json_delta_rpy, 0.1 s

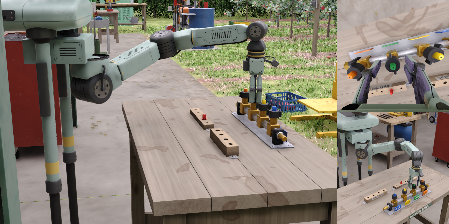R 820 128 115, 0 0 -100, -9 -100 0, 60. Base. Camera 473 -1619 518, 1 97 -26, 100 -1 -1

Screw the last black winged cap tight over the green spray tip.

{"arm": {"position": {"x": 0.2, "y": -0.4, "z": 0.1}, "rotation": {"roll": 0.0, "pitch": 0.0, "yaw": 11.2}, "grip": 0.37}}
